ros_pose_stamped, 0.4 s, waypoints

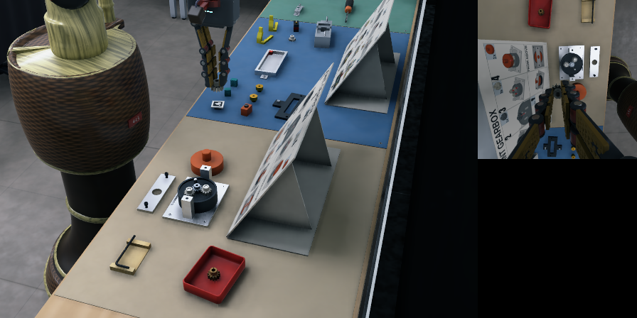R 614 -170 365, 0 0 -100, -98 -21 0, 13. Base. Camera 1193 -1044 933, -41 68 -60, 86 51 -2
pose: {position: {x: 0.6145, y: -0.1695, z: 0.3649}, orientation: {x: -0.779, y: 0.627, z: 0.003, w: 0.000}}
gripper: {position: 0.0126}
base: {forward: 0.0000, left: 0.0000, turn_left: 0.000}

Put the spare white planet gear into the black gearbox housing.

pose: {position: {x: 0.6089, y: -0.1696, z: 0.3687}, orientation: {x: -0.779, y: 0.627, z: 0.000, w: 0.003}}
gripper: {position: 0.0092}
base: {forward: -0.0727, left: 0.0000, turn_left: 0.000}
